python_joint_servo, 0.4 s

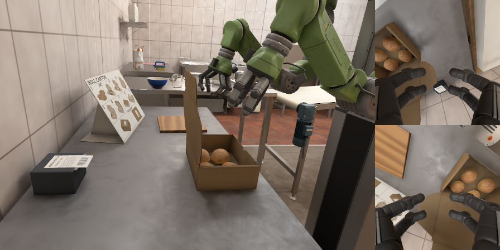R joints -7 -27 75 84 114 152 1, 480 -157 217, 31 0 -95, -50 85 -16, 43, tips 18 -30 131, 18 29 131, -18 29 131, -18 -29 131. L joints 7 -28 84 79 61 -144 -69, 503 234 260, 41 -1 -91, 48 85 20, 41, tips 19 28 131, 18 -28 131, -18 -28 131, -18 28 131. Torso joints 745. Base. Camera 702 749 404, -14 -93 -33, -99 13 5
right.servo_j([-0.125, -0.464, 1.308, 1.470, 1.988, 2.659, 0.010])
right.gripper.move(0.043)
right.move_thumb(0.018, -0.030, 0.131)
right.move_index(0.018, 0.029, 0.131)
right.move_middle(-0.018, 0.029, 0.131)
right.move_ring(-0.018, -0.029, 0.131)
left.servo_j([0.122, -0.494, 1.474, 1.375, 1.059, -2.510, -1.212])
left.gripper.move(0.041)
left.move_thumb(0.019, 0.028, 0.131)
left.move_index(0.018, -0.028, 0.131)
left.move_middle(-0.018, -0.028, 0.131)
left.move_ring(-0.018, 0.028, 0.131)
torso.move(0.745)
base.move(0.000, 0.000, 0.000)

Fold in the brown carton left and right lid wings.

right.servo_j([0.031, -0.176, 1.465, 0.924, 2.170, 2.700, -0.639])
right.gripper.move(0.035)
right.move_thumb(0.018, -0.030, 0.134)
right.move_index(0.018, 0.023, 0.130)
right.move_middle(-0.018, 0.023, 0.129)
right.move_ring(-0.018, -0.023, 0.129)
left.servo_j([0.071, -0.181, 1.478, 0.920, 1.328, -2.697, -1.530])
left.gripper.move(0.038)
left.move_thumb(0.019, 0.027, 0.132)
left.move_index(0.018, -0.026, 0.131)
left.move_middle(-0.018, -0.027, 0.131)
left.move_ring(-0.018, 0.026, 0.131)
